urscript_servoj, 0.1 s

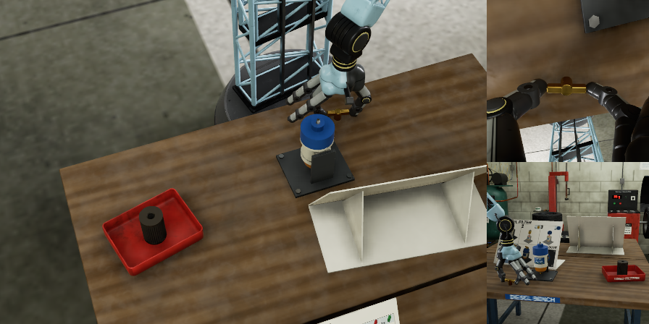R joints -16 48 -49 125 63 38 38, 530 -224 30, -1 -2 -100, -46 -89 2, 58, tips 0 -44 176, 30 124 158, 0 38 178, -30 124 157. Torso joints 553. Camera 1599 -1082 1571, -54 29 -79, 50 86 -3
servoj([-0.2748, 0.8429, -0.8629, 2.1782, 1.1018, 0.6616, 0.6580])
rq_move(158)
set_thumb([0.000, -0.044, 0.176])
set_index([0.030, 0.124, 0.158])
set_middle([0.000, 0.038, 0.178])
set_ring([-0.030, 0.124, 0.157])
set_torso([0.553])

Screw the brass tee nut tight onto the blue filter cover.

rq_move(187)
set_thumb([0.000, -0.037, 0.175])
set_index([0.030, 0.123, 0.158])
set_middle([0.000, 0.022, 0.175])
set_ring([-0.030, 0.122, 0.159])
